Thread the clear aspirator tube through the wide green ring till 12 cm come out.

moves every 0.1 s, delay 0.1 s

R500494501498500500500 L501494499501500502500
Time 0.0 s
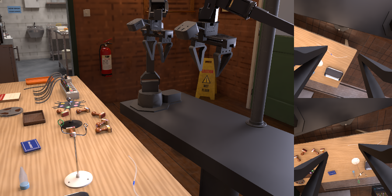C518 R507546494500600501555501416066 L543546436501600499554499416066

R499497498498499500500
R497503494497497501496
R494513484496493502500
R490524473494489502496
R486534462493485503500
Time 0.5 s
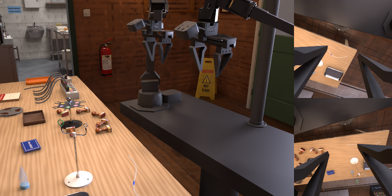C518 R507547493499600500558500418062 L543546436501600499554499416066

R483540455491483504496
R482543452490481504500
R483545450489481504496
R483545450489480504500
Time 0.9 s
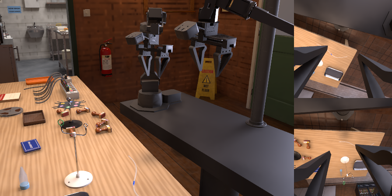C518 R503559480497600491573496431054 L543546436501600499554499416066

R484546449489480504497
R484543448488480504500
R484540447487481504496
R484539446487481504500
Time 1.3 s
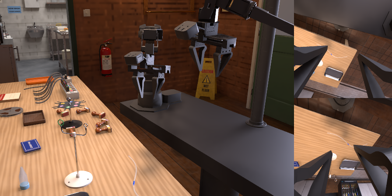C518 R498575464496598480587493451047 L543546436501600499554499416066

R484540446488480504496
R484538445487480503500
R484536445487480503496
R484536446487481503500
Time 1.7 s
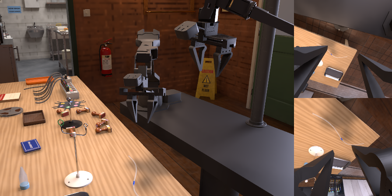C518 R494591447498595469596493475039 L543546436501600499554499416066

R485537447487481504500
R488538452487481504500
R491539459487482503500
R495537469489484502500
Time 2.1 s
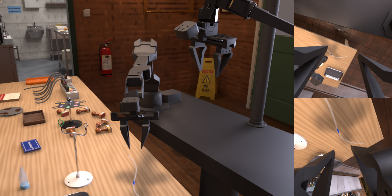C518 R490606432503591459600496499035 L543546436501600499554499416066

R497535478491487502500
R498526485493491501500
R499515489494494501500
R499506493
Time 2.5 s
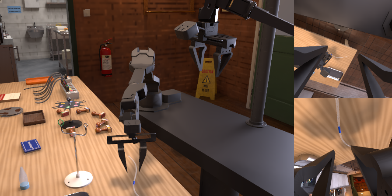C518 R489621425509588453599499516035 L543546436501600499554499416066

hold
hold
hold
R499495497498500500493
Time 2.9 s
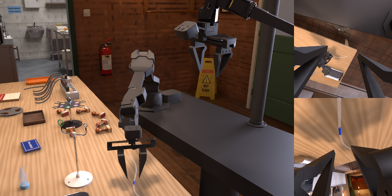C518 R489624424510587451598500519035 L543546436501600499554499416066

R500498495499499500500
R501502493499499501494
R502506491499499501500
R502509489
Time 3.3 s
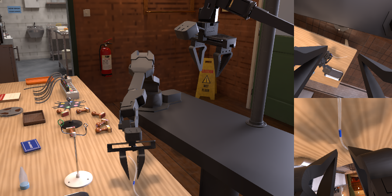C518 R489626424510587452598499519023 L543546436501600499554499416066

R503508490498499501500
R503505491
R502498492
hold
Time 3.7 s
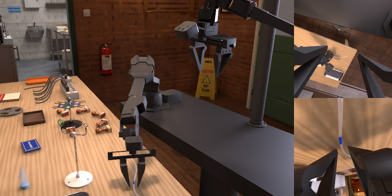C518 R489632423510588454598500520023 L543546436501600499555499416066

hold
hold
R502491494497500501491
R502490494
hold
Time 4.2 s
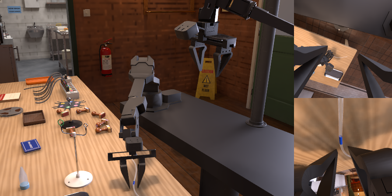C518 R489632422510588453598500520018 L543546436501600499555499416066

hold
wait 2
R501489494497500500486
hold
hold
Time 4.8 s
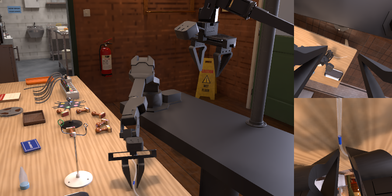C518 R489632422509588453598500520012 L543546436501600499555499416066

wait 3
R498480495496500500500
R497472496495500500500
R494464499493500499500
R491455503491500498500
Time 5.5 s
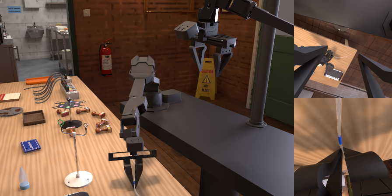C518 R490632422510588453598500521003 L543546436501600499555499416066

R486443507488501497500
R481434512485502495500
R477428519482502493500
R473426525480502491500
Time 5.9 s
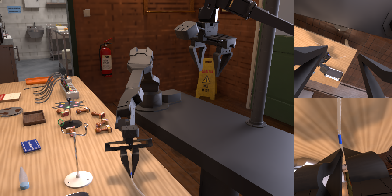C518 R487624427514584447598498522003 L543546436501600499555499416066

R469428532478503489500
R467431537477504488500
R466435541476504487500
R467438542475504485500
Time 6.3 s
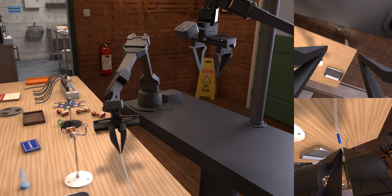C518 R478608438523570432597492524003 L543546436501600499555499416066

R468440543475504484500
R469442544475503484500
R468443544475503484500
R467443543474502485500
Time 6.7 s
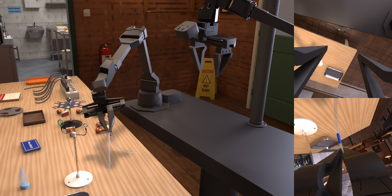C518 R467595452530548418595483525003 L543546436501600499555499416066

R465444543474502486500
R464445541474501486500
R462450536476501487500
R462455531477501488500
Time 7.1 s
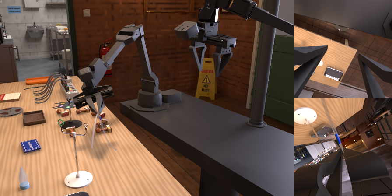C518 R456583465535521408592473529003 L543546436501600499555499416066

R465461524480501490500
R469470518483500491500
R475475510487500493500
R481477505490500495500
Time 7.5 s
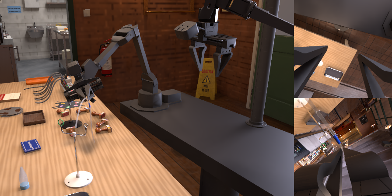C518 R445574473535498406589468533003 L543546436501600499555499416066

R488482501493500497500
R492486498
hold
R497490498
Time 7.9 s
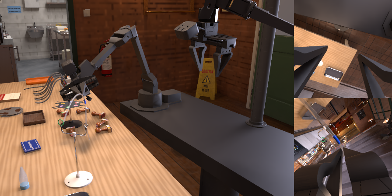C518 R441571474535492407587466535003 L543546436501600499555499416066

R498490499497500501500
hold
hold
R498491499
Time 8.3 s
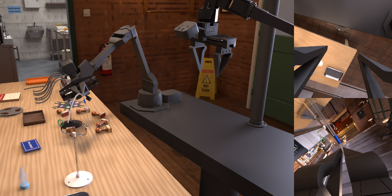C518 R441570474535491407587466536003 L543546436501600499555499416066

hold
hold
hold
hold
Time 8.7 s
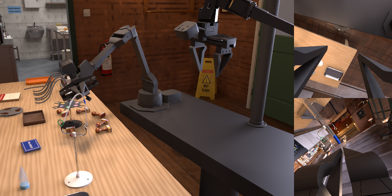C518 R441570474535491407587466536003 L543546436501600499555499416066

hold
hold
hold
hold
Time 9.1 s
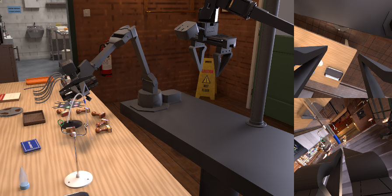C518 R441570474535491407587466536003 L543546436501600499555499416066

hold
hold
hold
hold
